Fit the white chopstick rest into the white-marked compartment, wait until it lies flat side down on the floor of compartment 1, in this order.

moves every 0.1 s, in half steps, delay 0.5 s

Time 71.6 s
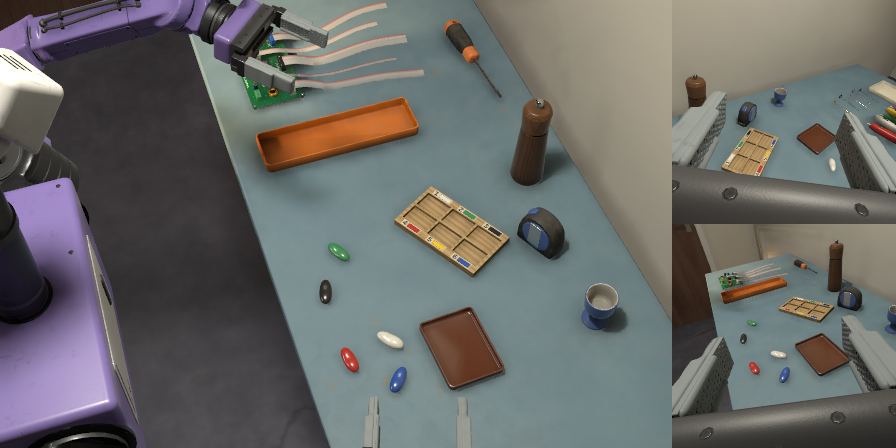C553 R513774389507517598600494494094e448761278 L480752514588514456455500411094e350764526

hold
L509494489499502497500
L520484472498506492500
L540468445494510485500
L560456417488516480500
L579450395485516478500
L591454384484514480500
L599468381484508484500
L602488383486500492500
L605518391489494503500
L605546399494488515497
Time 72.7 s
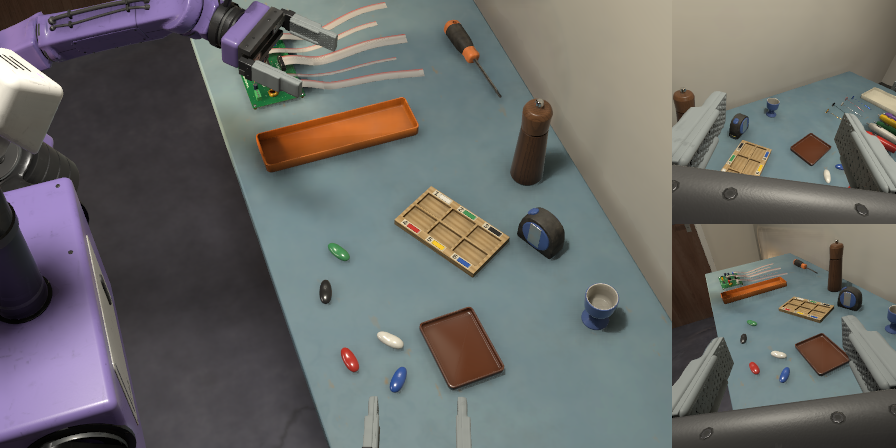C553 R513774389507517598600494494094e448761278 L484748508587508452452500413094e355763528

L601576406500486525500
L594600411505484535496
L583616418511484541500
L571628427518484545494
L555632435525486546500
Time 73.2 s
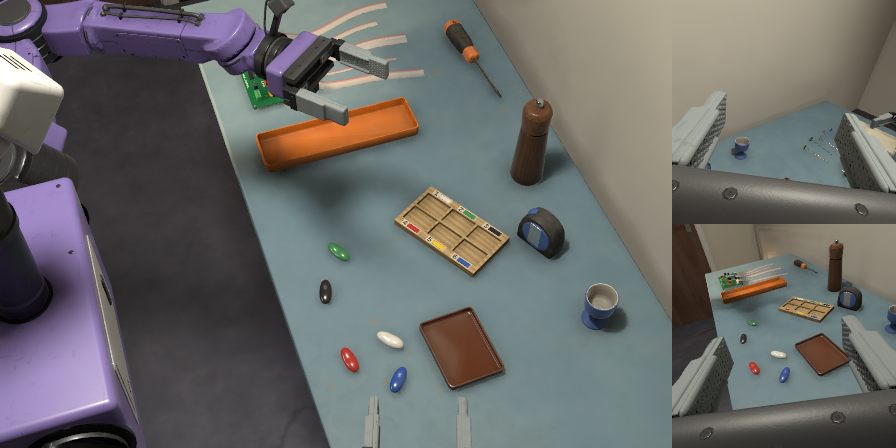C553 R513774390507517598600494494094e448760278 L501742487584495447446497416094e374752535

L541634443528490548494
L526632450530492549500
L514630455530496549494
L504626461531498547500
L494620462531502547495
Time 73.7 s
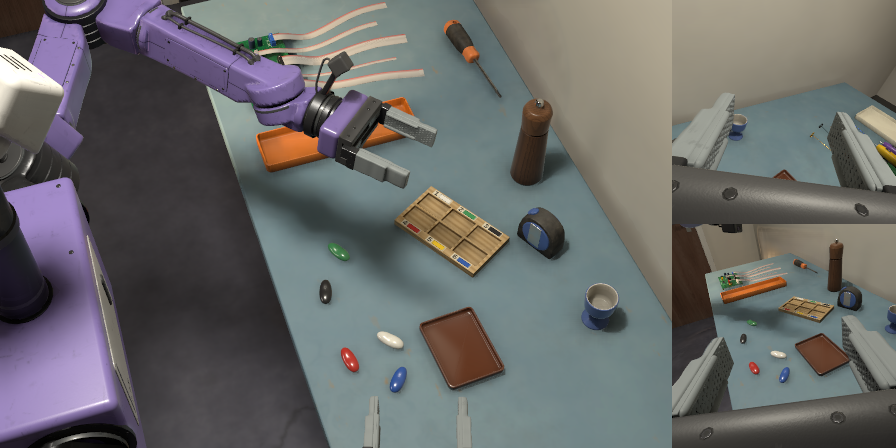C553 R513774390507517598600494494094e448760278 L519759470588514454456489411081e397743535

L486614464531504547500
L478610465531508547497
L471600465529508546500
L469588469528510541500
L470572476523508536500e557414243
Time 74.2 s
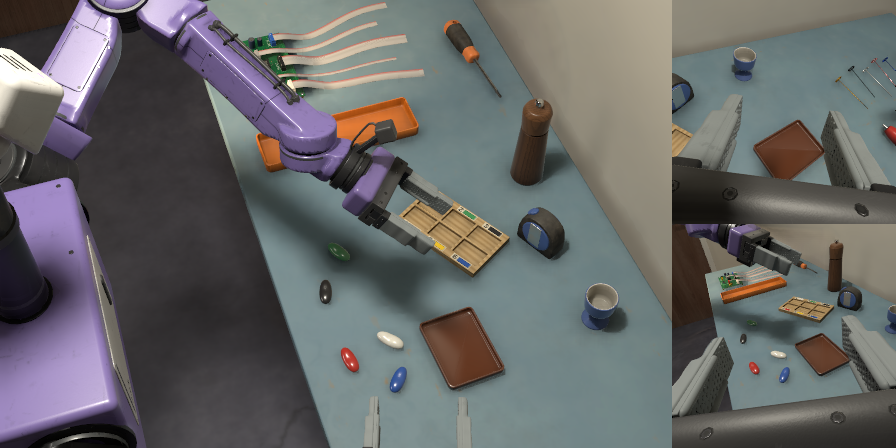C553 R513774389507517598600494494094e448760278 L524783460580547463462494408069e416727525

L478548486518506526500e537450307
L487526495e519480393
Le507496472
hold
Le500506521
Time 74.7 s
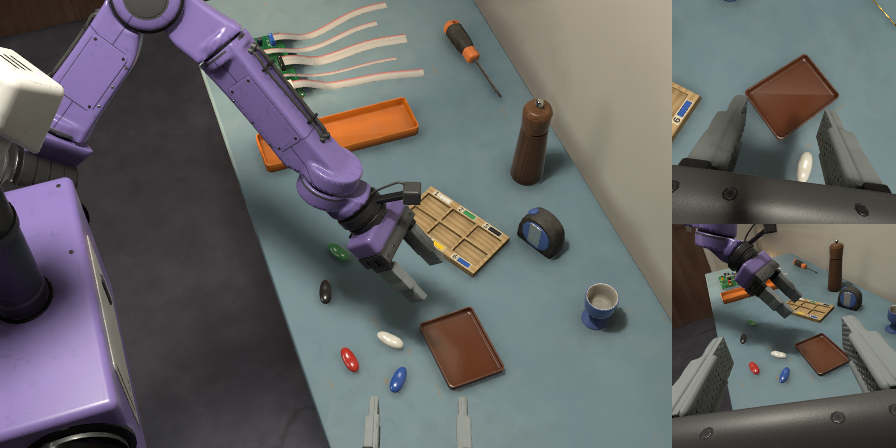C553 R513774390507517598600494494094e448760278 L520804453561574471458499409061e432707497

hold
Le498506524
hold
hold
L490514494505502507500e506502490
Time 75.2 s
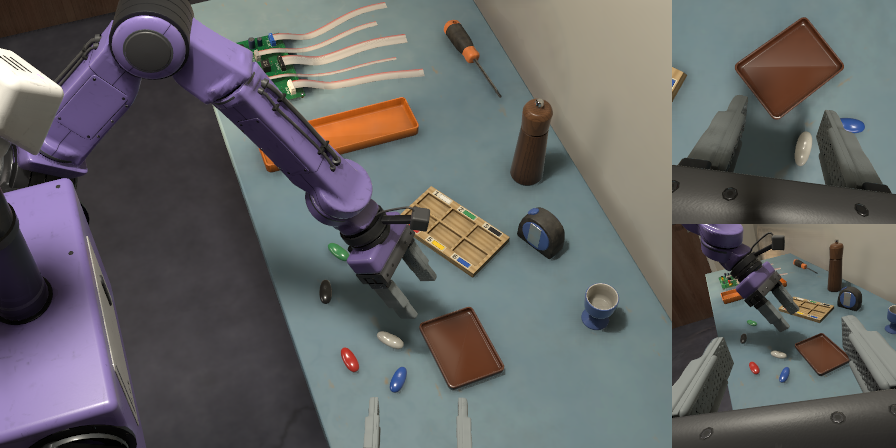C553 R513774389507517598600494494094e448760278 L517810451551582476456501410061e436701475

L475538484512508520500e518504448
L460554473516512532500e524508420
L455558470516514537500e527512407
L457550471515514534500e521512418
L463538479512512527500e516512435
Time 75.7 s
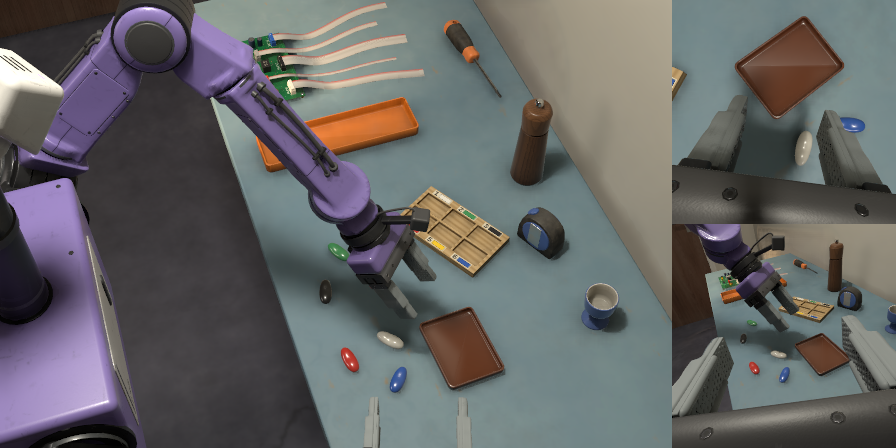C553 R513774389507517598600494494094e448761278 L517810451551582476456501410061e436701479

L473524487508508518500
hold
L493506496
hold
hold
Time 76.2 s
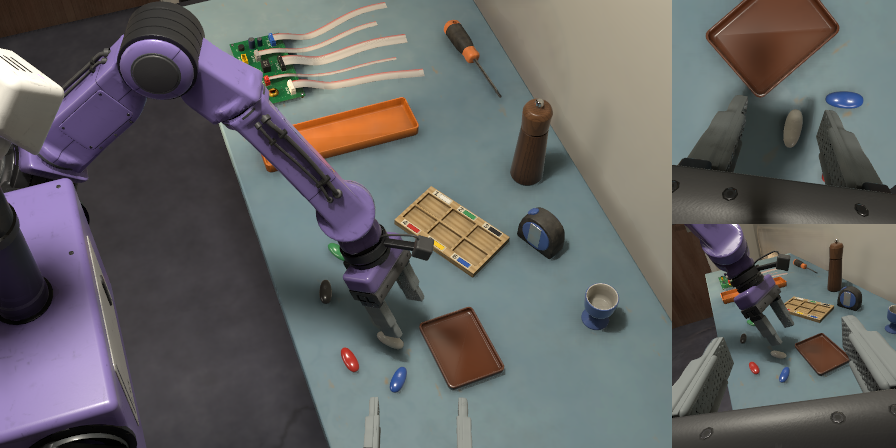C553 R513774389507517598600494494094e448761278 L511818447536591480450501414061e439703467

hold
L500502500500500500486
L502510497
L506520494500500500485
L507532492
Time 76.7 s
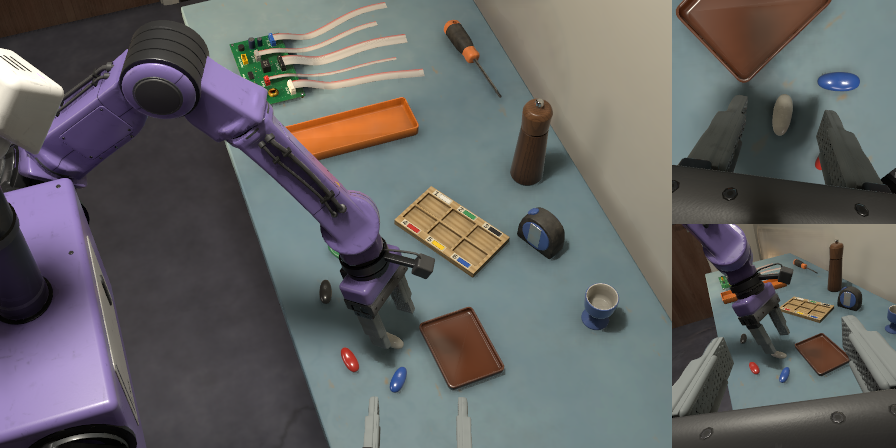C553 R513774389507517598600494494094e448761278 L508821445528595483447500415061e440704462

L508538493
L505538496
L504534497
L501526498
L501518498
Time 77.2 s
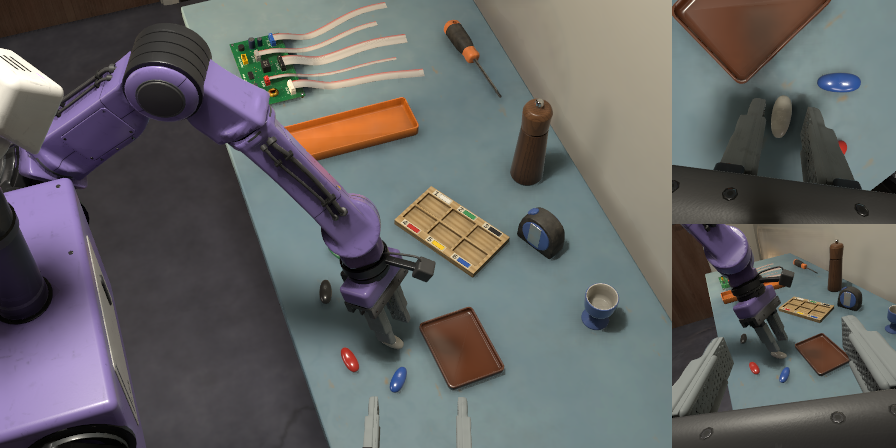C553 R513774389507517598600494494094e448761278 L508823445527595483447500415033e441705462

hold
L500506500
hold
hold
hold
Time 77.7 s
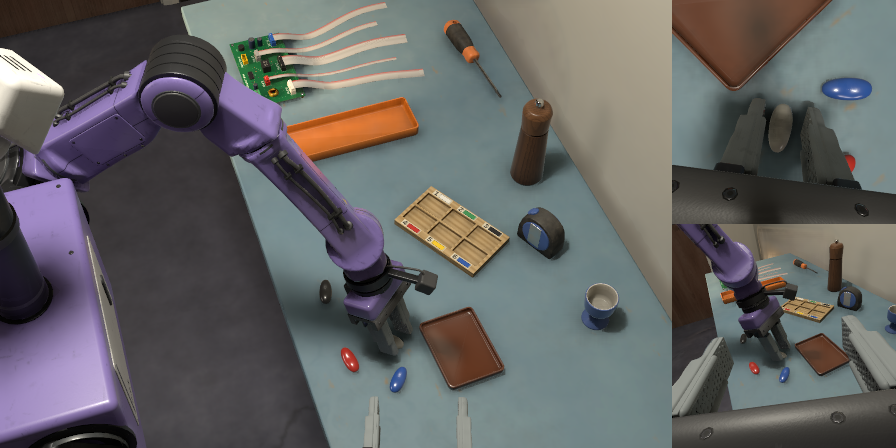C553 R513774389507517598600494494094e448761278 L509829444527595482447500415033e445709462

L500500500500498500496
hold
L500500500500500500496
L500500500500500500500
L500500500500500500496
hold
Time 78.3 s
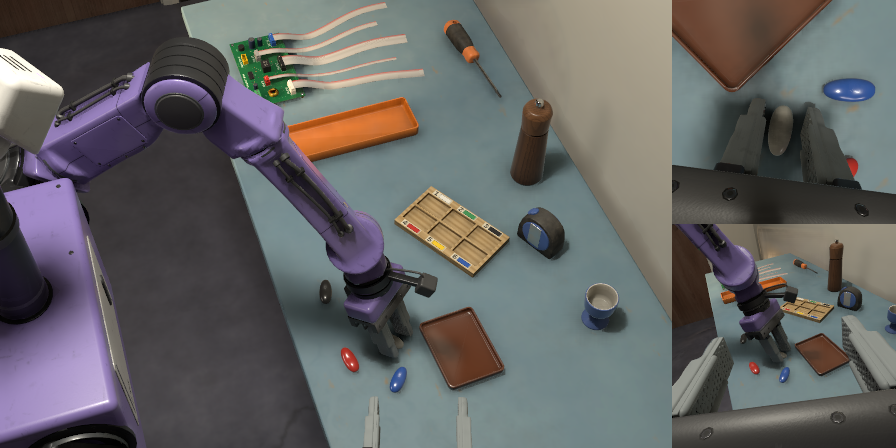C553 R513774389507517598600494494094e448761278 L509830444528595483447500415033e446710462

L499500502500500500496
hold
L499498502500500500496
hold
hold
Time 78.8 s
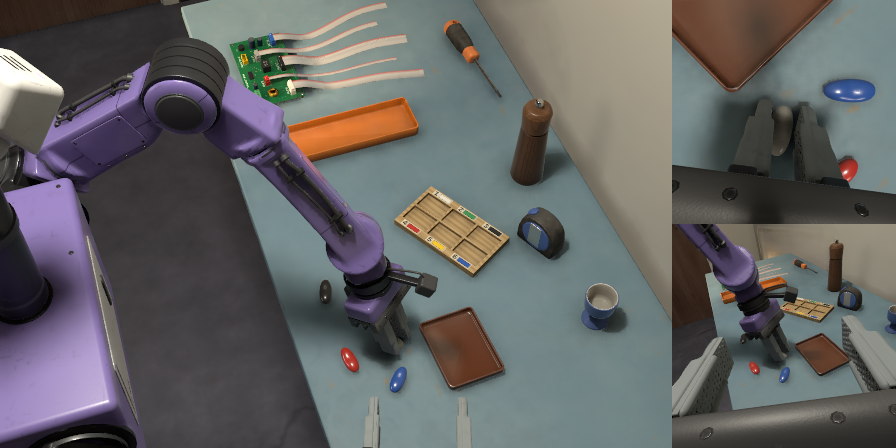C553 R513774389507517598600494494094e448761278 L509830444528595483447500415022e446710461

hold
hold
L503488504
L505474512
L508458530500502500500
L515448552500504500500
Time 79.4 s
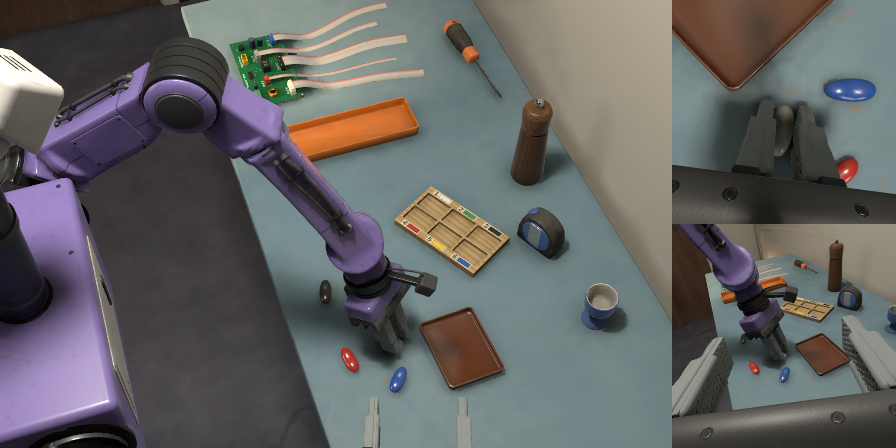C553 R513774389507517598600494494094e448761278 L509830444528595483447500415019e446710461

L523448577500508500500
L531452600500510500500
L534462615500510500500
L536474624500510500500
L536484628500510500500
L538492629500512500500
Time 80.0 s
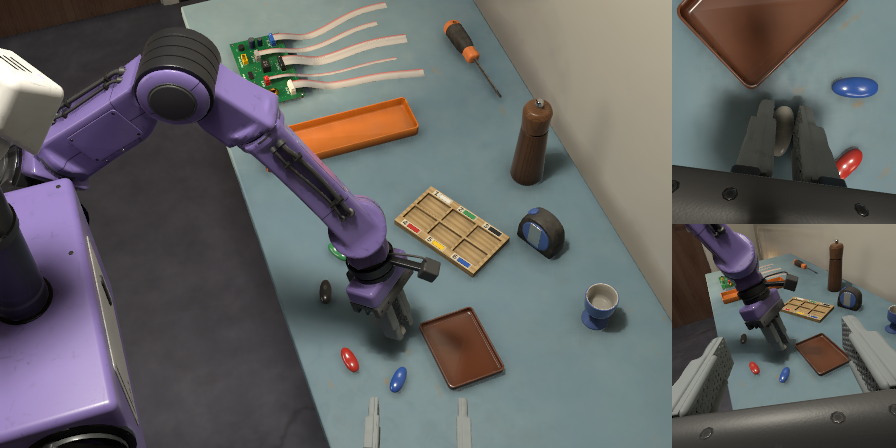C553 R513774389507517598600494494094e448761278 L511824448528595483446500416019e444708463

L537500631500512500500
L538504632501512498500
L538510632501512498500
L538516629503510499500
L535520618502508501500
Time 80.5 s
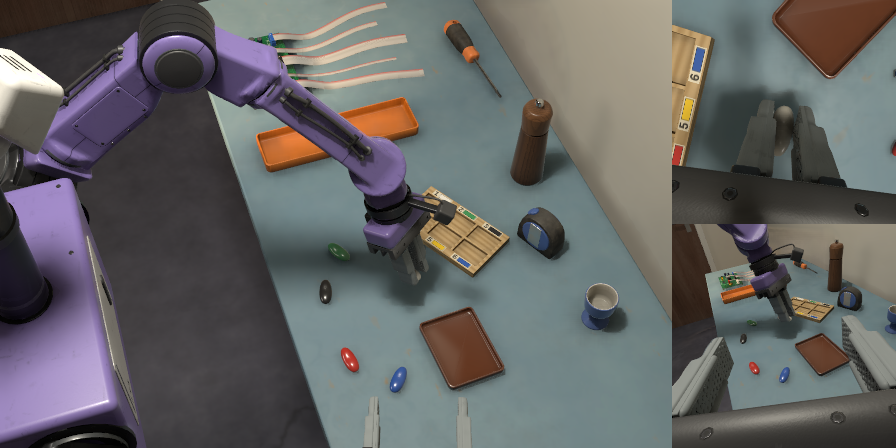C553 R513774389507517598600494494094e448761278 L518818469526595480441500419019e442708476

L529524603500508500500
L523524582
L518522563501504498500
L510516540
hold
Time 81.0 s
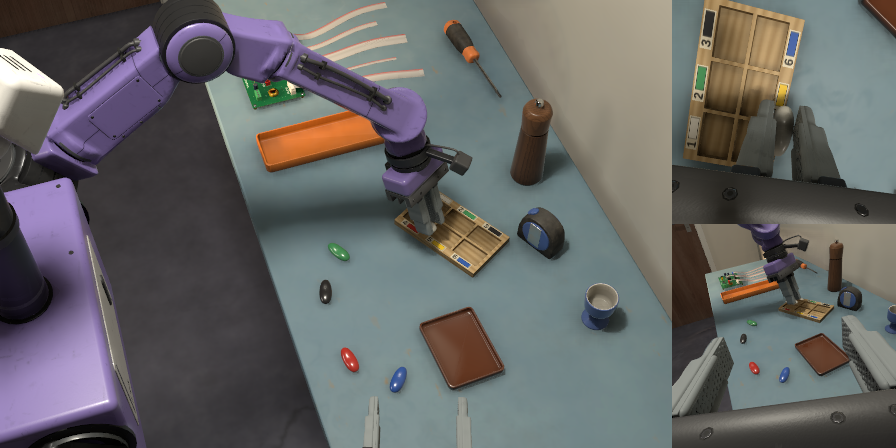C553 R513774389507517598600494494094e448761278 L525820493525594479435500424019e445717490

hold
L501500503
hold
hold
L500506500
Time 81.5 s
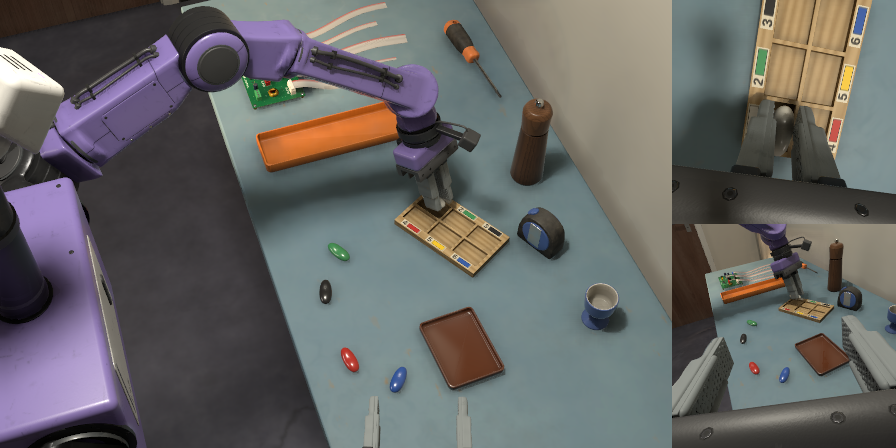C553 R513774390507517598600494494094e448761278 L529824506524594478432500426019e447728496

L500510500
L500516500
L500518500
L500518500
L500514500
L500510500
L500508500
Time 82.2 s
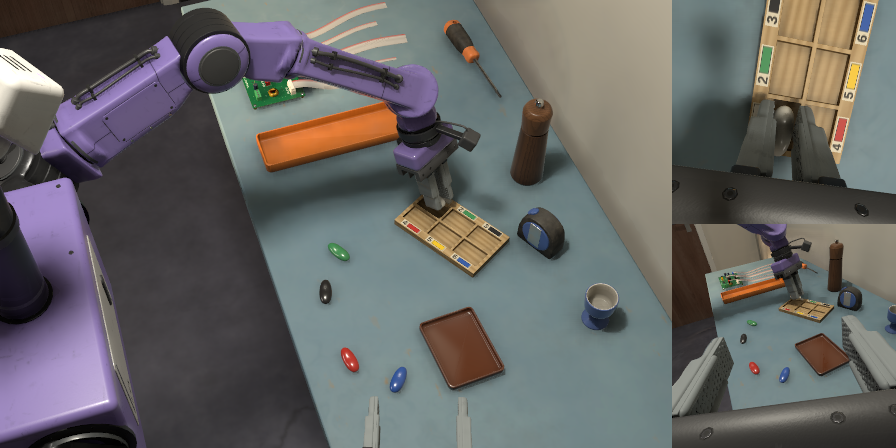C553 R513774389507517598600494494094e448761278 L529824507524595478432500426019e447729497

hold
hold
hold
hold
L500500500499500502514
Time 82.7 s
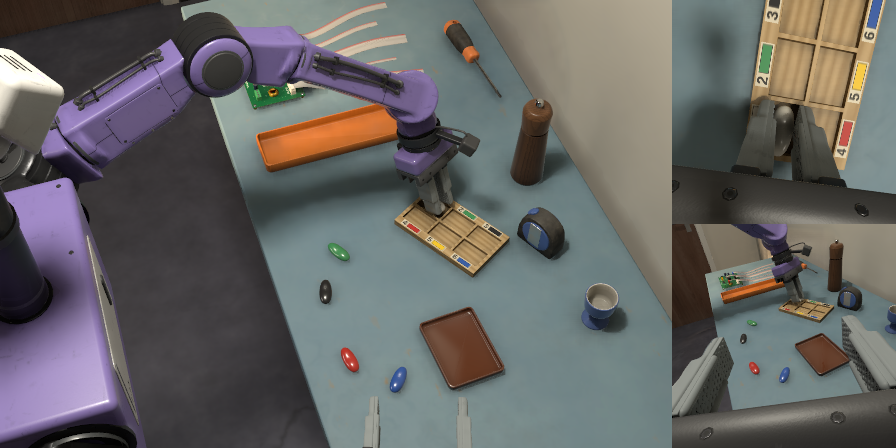C553 R513774389507517598600494494094e448761278 L529827507524595478432500426019e448731497

L500500500499500502513
hold
L500500500500500500500
L500496500
L500486500
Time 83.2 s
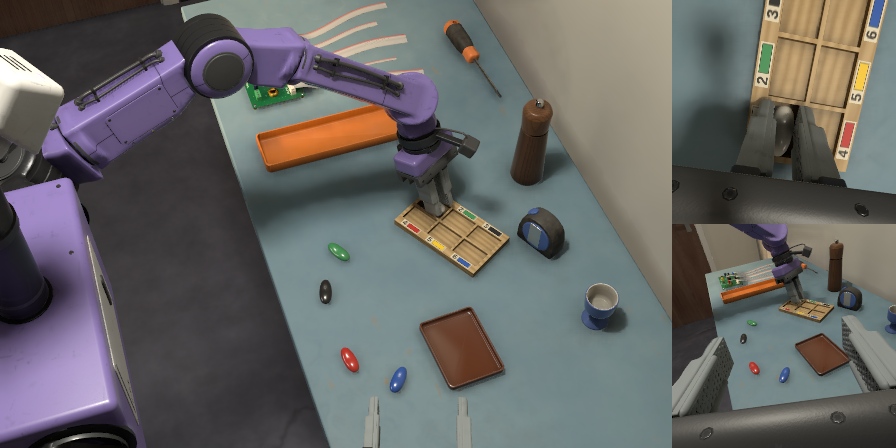C553 R513774389507517598600494494094e448761278 L529828507524595478432500426021e448732497

L497472501500500500524
L493450505e482466508
L488428509500500500540
L481412517500500500535
L477408521500500500514
L473418524
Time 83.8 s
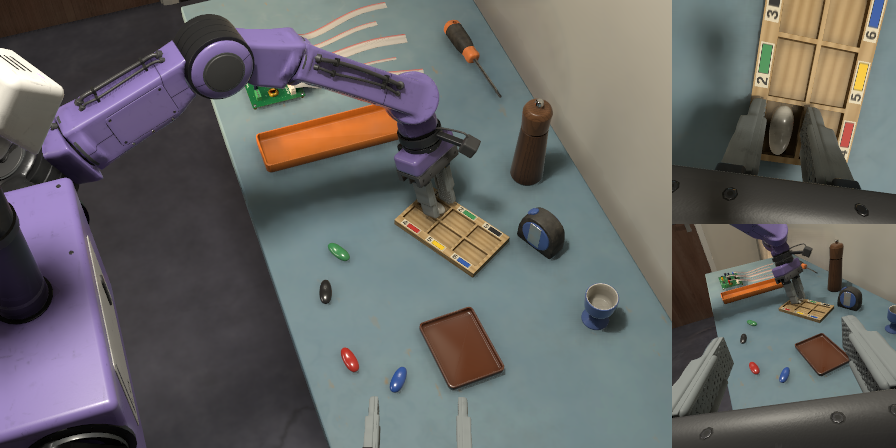C553 R513774389507517598600494494094e448761278 L529828507524595478432500426032e448732497

L474432522
L481454517
hold
hold
hold
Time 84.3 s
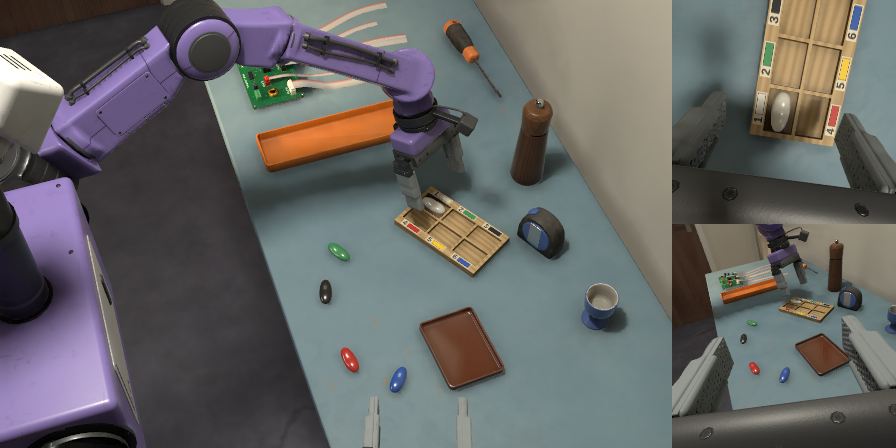C553 R513774389507517598600494494094e448760278 L527816509524595478433500426094e444723498

hold
hold
hold
hold
hold
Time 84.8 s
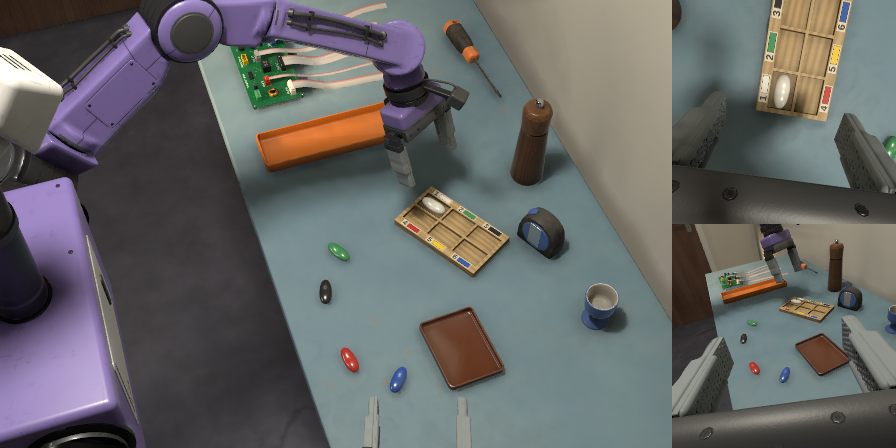C553 R513774389507517598600494494094e448760278 L524807512524595478432500426094e440717499

hold
hold
hold
hold
hold
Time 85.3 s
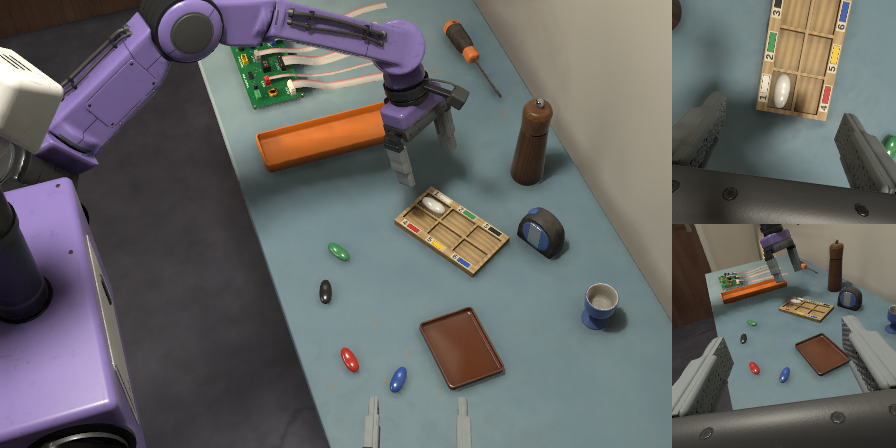C553 R513774389507517598600494494094e448760278 L524807512524595478432500426094e440717499

hold
hold
hold
hold
hold
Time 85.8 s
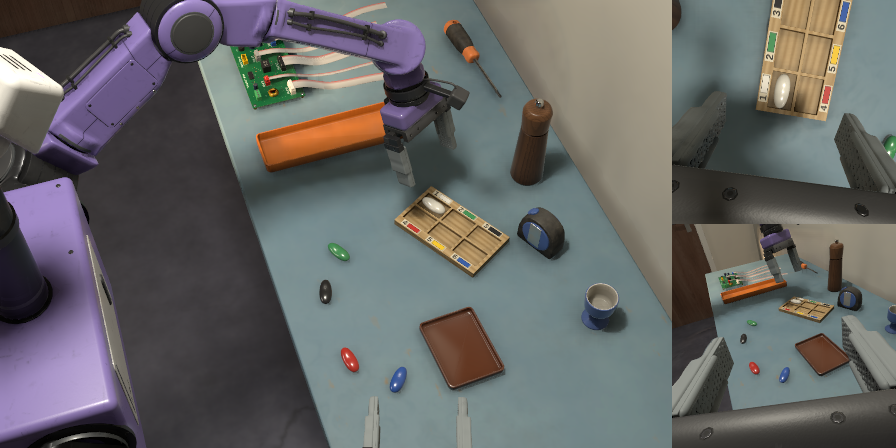C553 R513774389507517598600494494094e448760278 L524807512524595478432500426094e440718499

hold
hold
hold
hold
hold
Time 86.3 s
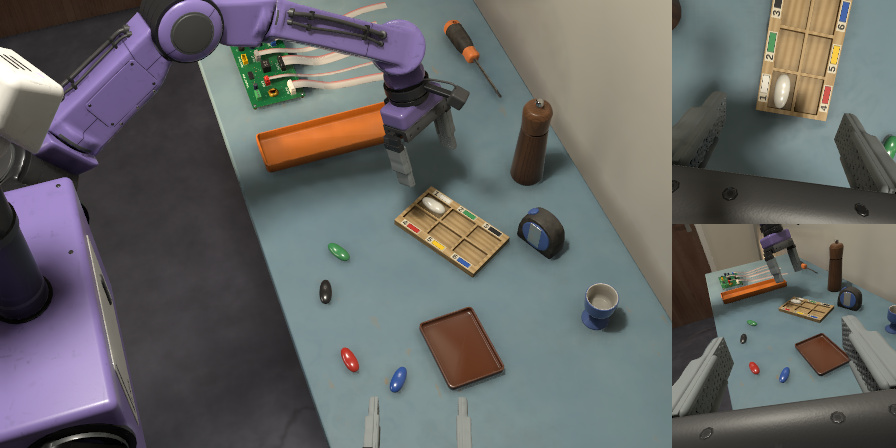C553 R513774389507517598600494494094e448760278 L524807512524595478432500426094e440718499

done
